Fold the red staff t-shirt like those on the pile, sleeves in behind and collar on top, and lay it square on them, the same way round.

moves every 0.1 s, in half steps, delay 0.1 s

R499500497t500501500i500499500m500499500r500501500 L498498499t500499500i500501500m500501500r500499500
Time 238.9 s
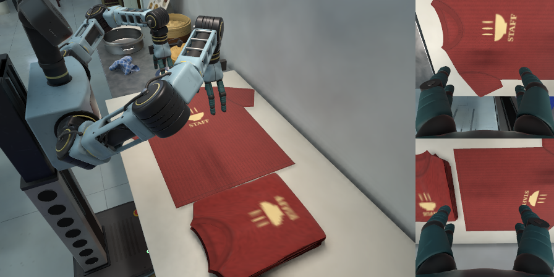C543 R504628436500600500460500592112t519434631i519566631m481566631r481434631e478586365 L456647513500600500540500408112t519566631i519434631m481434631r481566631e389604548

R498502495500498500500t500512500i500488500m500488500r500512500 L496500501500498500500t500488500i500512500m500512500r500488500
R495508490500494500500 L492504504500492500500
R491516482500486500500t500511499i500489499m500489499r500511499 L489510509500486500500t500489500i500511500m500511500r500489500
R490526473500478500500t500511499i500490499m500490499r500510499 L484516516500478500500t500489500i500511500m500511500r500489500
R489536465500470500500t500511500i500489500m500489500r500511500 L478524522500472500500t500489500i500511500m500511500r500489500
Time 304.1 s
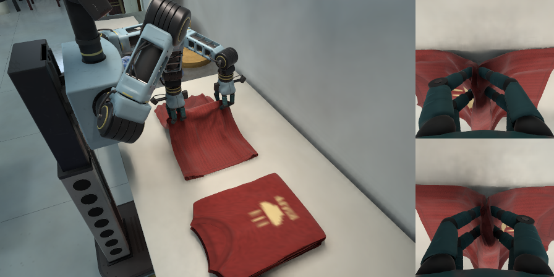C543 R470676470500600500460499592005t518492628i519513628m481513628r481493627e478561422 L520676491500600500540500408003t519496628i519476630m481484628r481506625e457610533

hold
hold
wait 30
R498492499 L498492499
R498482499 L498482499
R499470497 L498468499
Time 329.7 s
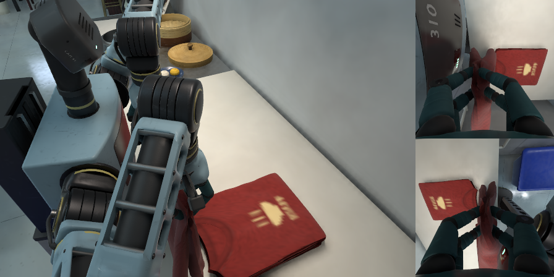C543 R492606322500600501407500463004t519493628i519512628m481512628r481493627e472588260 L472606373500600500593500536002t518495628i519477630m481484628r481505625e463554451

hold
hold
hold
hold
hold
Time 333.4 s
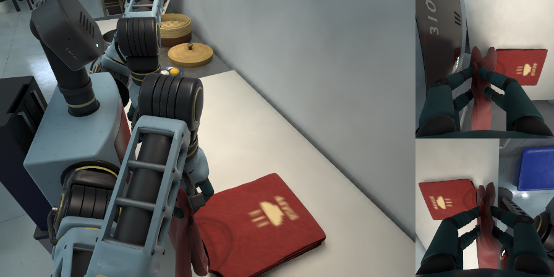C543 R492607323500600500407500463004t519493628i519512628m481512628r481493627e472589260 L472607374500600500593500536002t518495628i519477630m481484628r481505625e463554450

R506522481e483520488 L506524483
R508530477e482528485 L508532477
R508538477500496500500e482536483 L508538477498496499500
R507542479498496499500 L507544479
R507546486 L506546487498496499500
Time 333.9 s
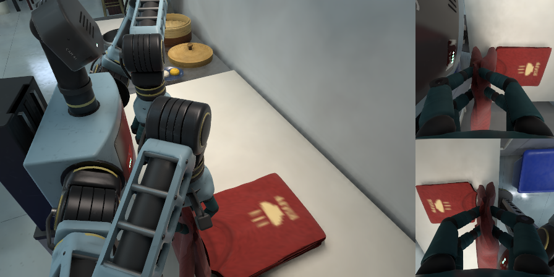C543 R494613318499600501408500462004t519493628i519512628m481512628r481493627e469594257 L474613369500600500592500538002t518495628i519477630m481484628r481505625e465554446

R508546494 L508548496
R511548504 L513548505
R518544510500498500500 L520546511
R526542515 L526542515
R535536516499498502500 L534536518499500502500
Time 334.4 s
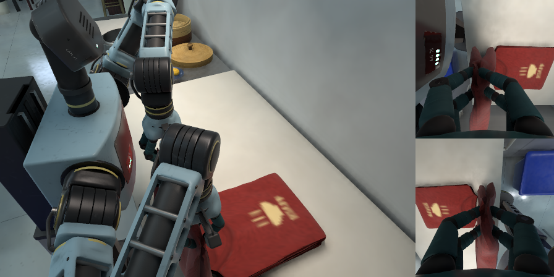C543 R497624317499600500408499461004t519493628i519512628m481512628r481493627e468600255 L478624369500600500592501539002t518495628i519477630m481484628r481505625e469557444

R538532517 L538532519
R542530521497500501500 L542530521499498504500
R541528522497500501500 L542530521499500504500
R542530521499500504500 L542530521497500503500
R540532520499500504500 L540532520497500503500
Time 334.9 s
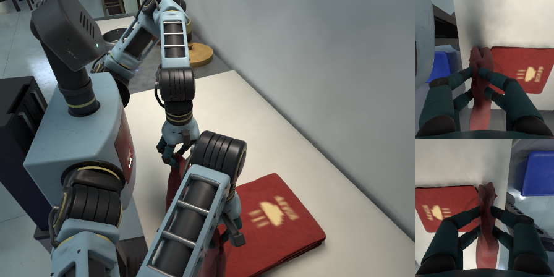C543 R506631321497600498408496460004t519493628i519512628m481512628r481493627e472597257 L486631372497600499592503539002t518495628i519477630m481484628r481505625e473561446

R538534519499500504500 L538534519497500503500
R538534519499500504500 L536536519498500506500
R536534519499500504500 L536536519498500506500
R536534519499500504500 L534536518
R536536519499500504500 L534538518497498503500
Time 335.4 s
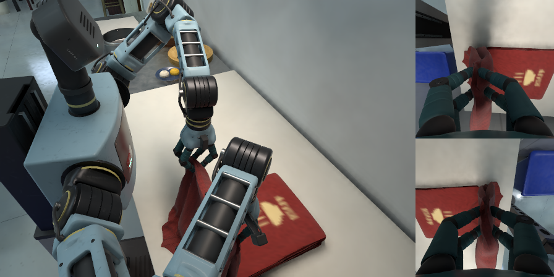C543 R515639325492600497408491461004t519493628i519513628m481512628r481494627e479593262 L495639376492600497592508539002t518495627i519477630m481484628r481504625e478566449

R534538518497500503500 L534538518497500503500
R532538517497500503500 L534538518496500505500
R532536517 L532538517498500506500
R529532514499500502500i500465476 L527534513i500541476
R521526512499500502500 L521528512499500504500
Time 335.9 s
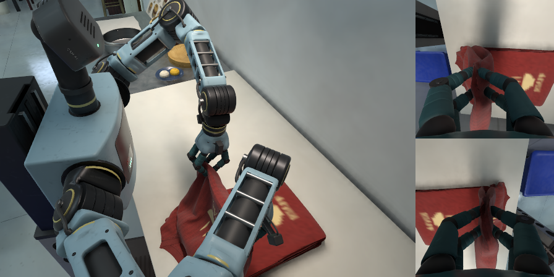C543 R523647328489599495409488461004t519493628i519513628m481513628r481494627e486591267 L503647380489599495591512539002t518495627i519477630m481484628r481504625e482572451

R514520509499500502500 L514520509
R508514507 L508514507
R505508504 L504508506
R501502503
hold
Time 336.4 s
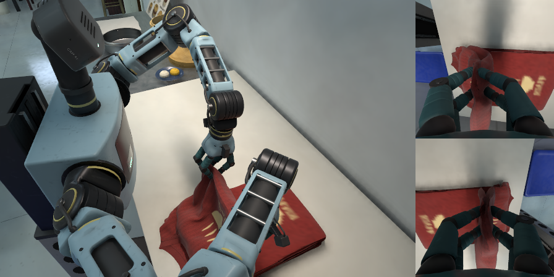C543 R526651330487599495409486461004t519493628i519513628m481513628r481494627e490591270 L506651381487599495591514539002t518495627i519477630m481484628r481504625e484575451

hold
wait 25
B501500500
B509502500
B522505500
B534508500
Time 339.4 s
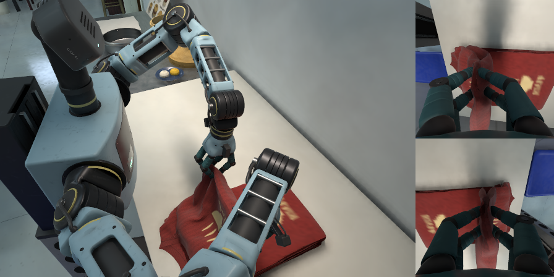C543 R527651330488599495409487461004t519493628i519513628m481513628r481494627e491591270 L507651381488599495591513539002t518495627i519477630m481484628r481504625e485576452

B539510501
B537509501
L496498501 B529507500
B516504500
hold
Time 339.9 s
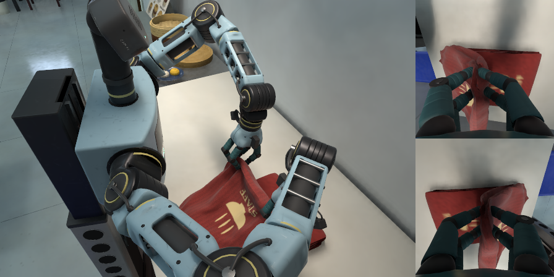C543 R546652339487599494409486461004t519493628i519513628m481513628r481494627e508591278 L526652390487599495591514539002t518495627i519477630m481484628r481504625e502576459

hold
hold
hold
hold
hold
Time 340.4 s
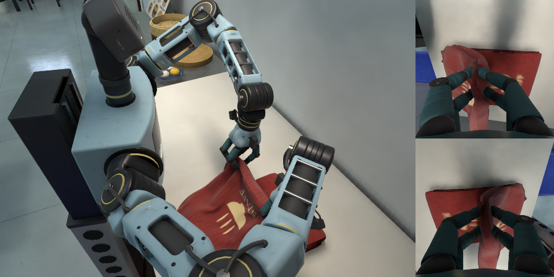C543 R545651338488599495409486461004t519493628i519513628m481513628r481494627e509591278 L525651389487599495591514539002t518495627i519477630m481484628r481504625e503576460

hold
hold
hold
hold
hold
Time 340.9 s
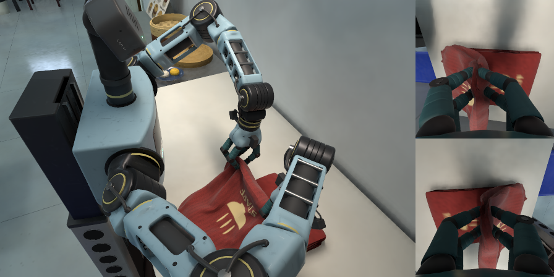C543 R545651338488599495409487461004t519493628i519513628m481513628r481494627e509591278 L525651389487599495591513539002t518495627i519477630m481484628r481504625e503576460

hold
hold
hold
hold
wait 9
R503504503499500502500 L503504503499500502500
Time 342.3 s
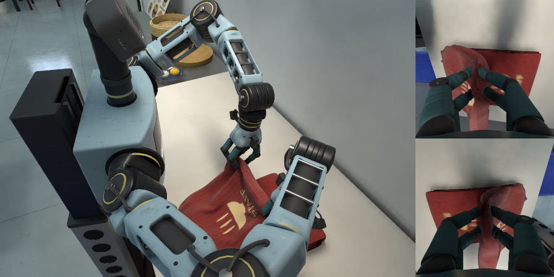C543 R545651338488599495409486461004t519493628i519513628m481513628r481494627e509591278 L525651390487599495591514539002t518495627i519477630m481484628r481504625e503576460

R509512505499500504500 L508512507499500504500
R520522511498500506500 L520524511496500505500
R527532513496500507500 L526532515496500507500
R535538516495500509500 L534540518495500509500
R538542517494500511500 L538542519494498511500
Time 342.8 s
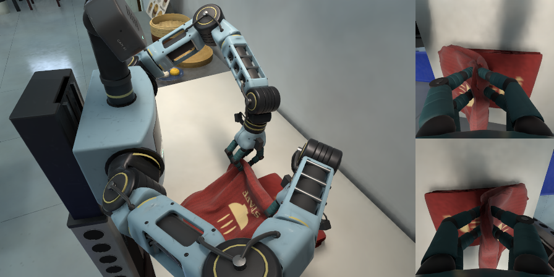C543 R549656340484598493409482462004t519493628i519513628m481513628r481494627e513591281 L529656391484598493591518538002t518495627i519477630m481484628r481504624e505579460

R540544518496498511500 L540546520494498513500
R540546518496498511500 L540546520494498513500
R540546520496500511500 L542546521494500511500
R540546520494500511500m500467478 L542546521494500511500
R540546520494500511500t500524486 L542546521494500511500
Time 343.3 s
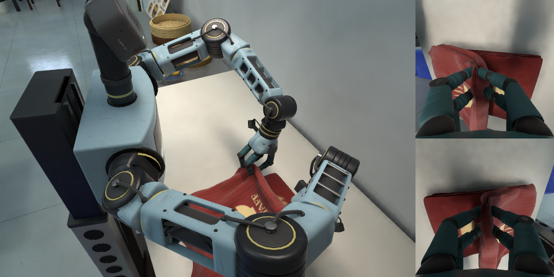C543 R558666343474596489412472462004t519493628i519513628m481513628r481494626e522593292 L538666395474596489588528538002t518495627i519477630m481484628r481504624e509589461

R540546520494500511500 L540546520494500511500
R542546519495500509500 L542546521494500511500
R542544521495500509500i500463475 L542546521494500511500
R543542521495500509500t499524485r500530478 L543544521495498509500
R543540521495500509500 L543540521495498509500m500532480
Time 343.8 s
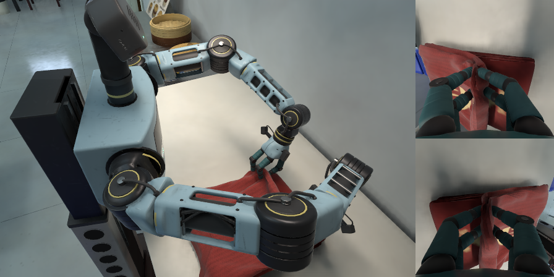C543 R567676347465593485415462464004t519494628i519514629m481513628r481494626e531600306 L547676399465593485585538536002t518495627i519477630m481484628r481504624e513600458

R543534521m500466477 L542534521
R542530521499498504500 L542530521499500504500
R536522519 L537524517
R529516514 L531518515500500500500
R521510512i500462474 L523512512
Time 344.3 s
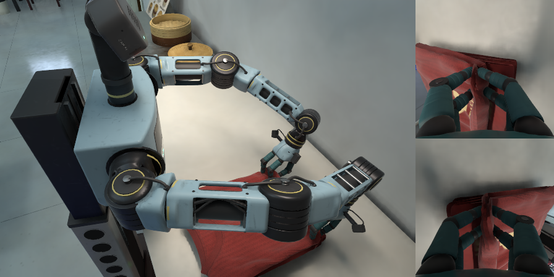C543 R577683352461590483417457464004t519494628i519514629m481513628r481495626e535609322 L557683403461591483583542536002t518494627i519477630m481483628r481503624e514611451

R516508510 L516508510
L507504504500500500500
hold
hold
hold
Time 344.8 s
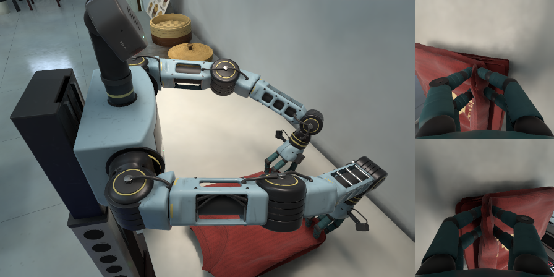C543 R580685353461591483417458464004t519494628i519514629m481513628r481494626e536613328 L560685404461590483583543536002t518494627i519477630m481483628r481503624e514614446

hold
R505500504 L506500506
R511502506 L512502508
R509502505500502500500 L512502508499498497500
hold
R497500501498500499500
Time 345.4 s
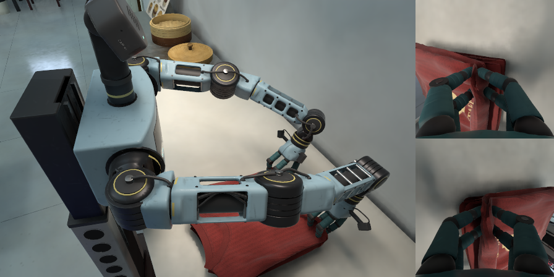C543 R581685354461591484417458464004t519494628i519514629m481513628r481494626e535614331 L562685405461591483583542536002t518494627i519477630m481483628r481503624e514616443

L497500501500500500500
hold
R498500499500500500500
hold
hold
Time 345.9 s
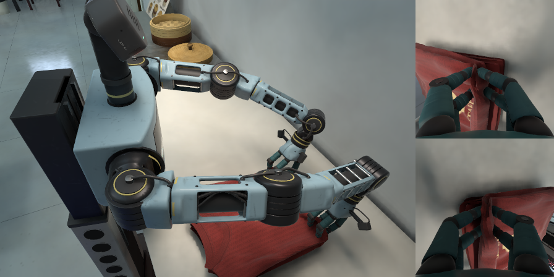C543 R582685353461591483417458465004t519494628i519514629m481513628r481494626e535615332 L562685405461591483583542536002t518494627i519477630m481483628r481503624e514616443

hold
R497498501501500498500 L497498501501500498500
R499498502t500516491i500469482m500473484r500522486 Lt500487490i500535482m500526486r500485491
R501498503501500496500t500493501i500494497m500497498r500497500 L499498504501500496500t500514503i500512497m500504499r500509504
R501498503504500495500t500469503i500522502m500523503r500470505 L501498504502500494500t500538505i500487501m500480503r500533507
R503496503504500493500t500465502i500530502m500530502r500463504 L502498505504500493500t500542504i500478501m500473502r500538506
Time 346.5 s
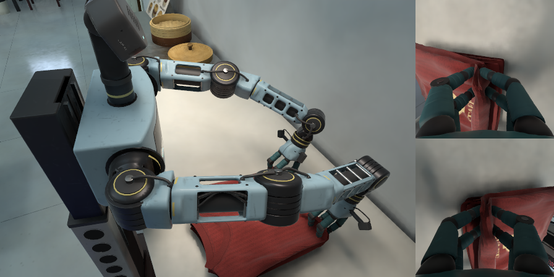C543 R582685354462591483416459465009t519489629i519514629m481515629r481491627e535615332 L562685406463591484584541536006t518503629i519480629m481483629r481509626e514615444

R503496503505500491500t500468500i500533501m500531502r500464502 L503496503505500491500t500536500i500475501m500470501r500535502
R503496503503500491500t500486500i500516500m500516500r500480500 L503494503505500491500t500518498i500486500m500485500r500517500
R505494504503500491500t500497500i500505500m500505500r500494500 L505494504503500491500t500506499i500495500m500496500r500505500
R505494504503500491500t500502500i500499500r500501500 L502496505503500491500
R505496504505500491500m500499500 L504496506503500491500
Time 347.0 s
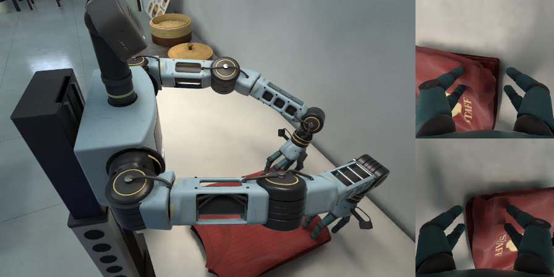C543 R584684355468594486414465463073t519455631i519544631m481544631r481455631e536612328 L564684406468594487586534537071t518544631i519457631m481456631r481544631e514613446

R505496504505500491500t500501500 L502496505503500491500
R505496504503500491500 L503496503503500491500
R505496504503500491500 L505496504503500491500
R505496504503500491500 L505496504503500491500
R502496505505500491500 L505496504504500493500
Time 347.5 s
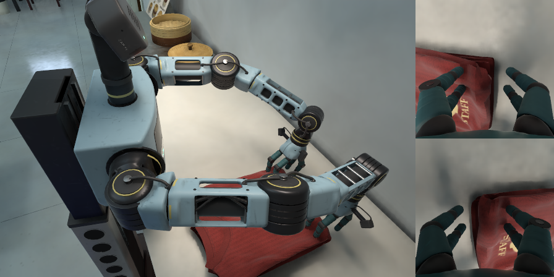C543 R586684356475596489412472462071t519457631i519543631m481544631r481457631e535610325 L566684407475596489589527538070t518543631i519457631m481457631r481543631e514610448

R503496503504500493500 L502496505504500493500
R501496503504500495500
R501496503501500496500 L499498502501500496500
hold
L497498501501500498500
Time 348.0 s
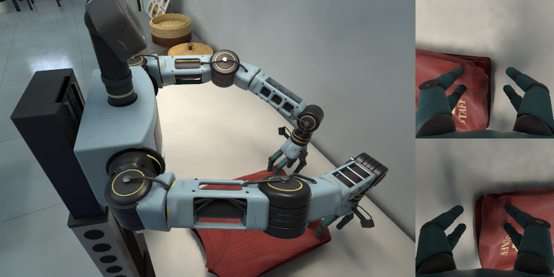C543 R587684356479597491411477462071t519457631i519543631m481544631r481457631e535609323 L567684407479597491590523538070t518543631i519457631m481457631r481543631e514609449

hold
hold
hold
R496488499501500498500t500488500i500512500m500512500r500488500 L497490501t500512500i500488500m500488500r500512500
R496478499t500480501i500523500m500522500r500477500 L497478501501500498500t500520501i500477500m500477500r500523500
R496462499501500496500 L496460501501500496500
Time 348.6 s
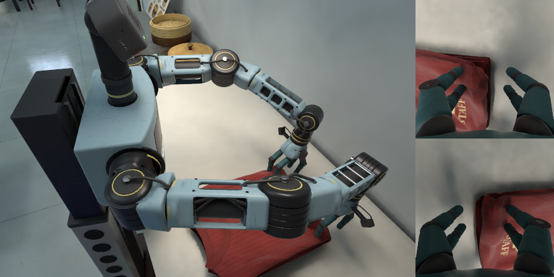C543 R587683356479597491410477462075t519454631i519545631m481546631r481454631e535608323 L567683407479597492590522538075t518546631i519454631m481454631r481546632e514608449

R492448499501500496500t500489499e494466485 L491446501502500494500t500512499
R488428498502500494500r500496499e491452476 L485430499502500494500
R481416494503500492500i500501500m500502500 L480418495502500494500m500499500
R474410489504500493500 L471410492502500494500
R469412485504500493500 L463410490503500492500
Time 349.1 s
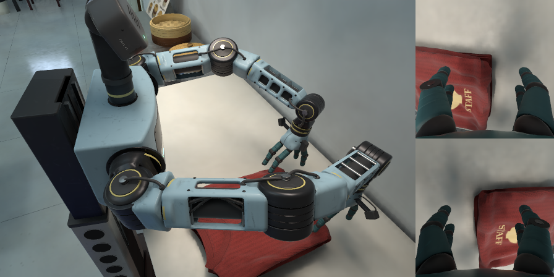C543 R586671356483598492410481461112t519435631i519566631m481566631r481434631e534600317 L566671407483598493590518539112t518566631i519434631m481434631r481566631e513599453

R462414483504500493500 L456414487503500492500e478434522
R454418480502500494500 L450418485503500492500e475436517
R446422478502500494500 L443424483502500494500
R441426474502500494500 L439428481502500494500
R438430472504500495500 L433432479504500495500
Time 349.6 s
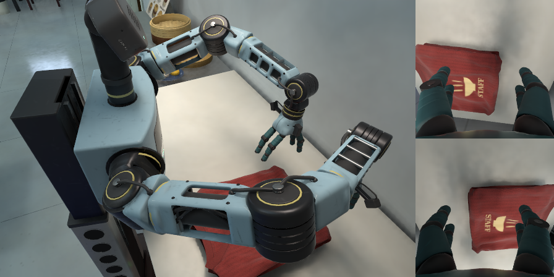C543 R578653352489599495409488461112t519435631i519566631m481566631r481434631e527589304 L557653404490599495591511539112t518566631i519434631m481434631r481566631e508584459

R434436471504500495500e453472440 L429436478504500495500
R430440470502500494500 L426440477504500495500
R429444467502500494500 L424444476502500494500
R427446467502500494500 L422448475503500492500
R427452467502500494500 L420452475503500492500
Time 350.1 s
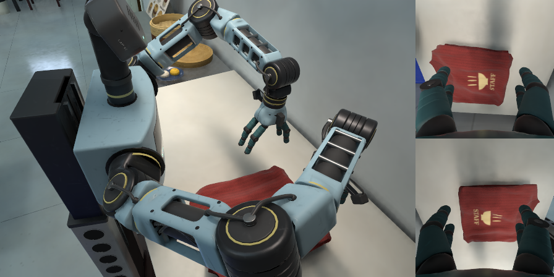C543 R565640345495600498408495461112t519435631i519566631m481566631r481434631e516583289 L542639399495600498592506539112t518566631i519434631m481434631r481566631e501573462

R432458470502500494500 L427460477
R441466474501500496500 L437468481501500496500
R456474481501500498500 L452476486
R468482487 L465484490501500498500
R481490494500500500500 L480490495
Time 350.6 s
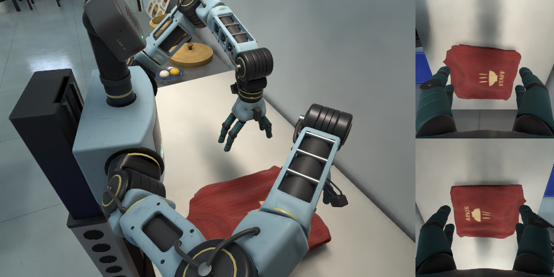C543 R551631339501600500408500461112t519435631i519566631m481566631r481434631e506585278 L528631394500600499592500539112t518566631i519434631m481434631r481566631e494565463

hold
hold
hold
hold
hold
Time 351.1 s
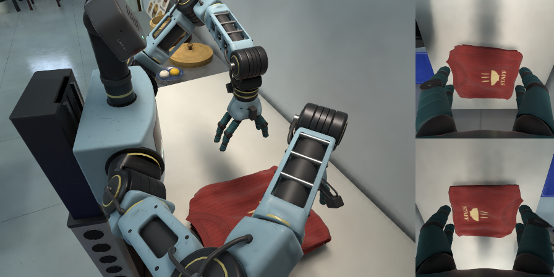C543 R549630338501600500408501461112t519435631i519566631m481566631r481434631e504586277 L526630393500600499592500540112t518566631i519434631m481434631r481566631e494564462

hold
hold
hold
hold
hold
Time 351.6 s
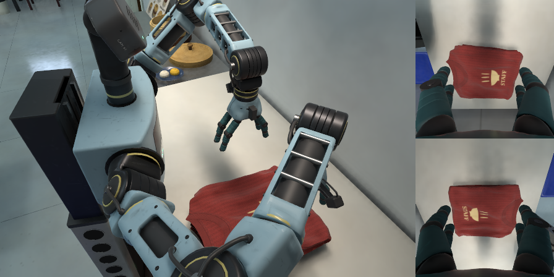C543 R549630338500600500408500461112t519435631i519566631m481566631r481434631e504586277 L526630393500600499592500540112t518566631i519434631m481434631r481566631e494565462

done
